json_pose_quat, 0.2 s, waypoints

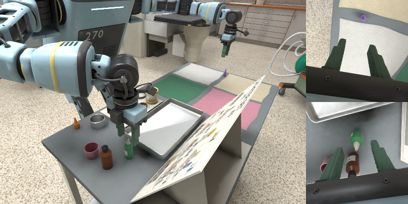R 538 -280 92, -1 1 -100, 100 -1 -1, 49. L 514 576 135, 0 0 -100, -1 -100 0, 40. Base. Camera 837 -552 472, -51 67 -54, 78 62 3
{"right": {"position": [0.538, -0.280, 0.092], "rotation": [0.004, -0.711, -0.703, 0.001], "gripper": 0.049}, "left": {"position": [0.514, 0.576, 0.135], "rotation": [0.001, 1.000, -0.003, 0.002], "gripper": 0.040}, "base": [0.000, 0.000, 0.000]}

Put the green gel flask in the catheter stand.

{"right": {"position": [0.537, -0.279, 0.069]}, "left": {"position": [0.515, 0.576, 0.135]}}
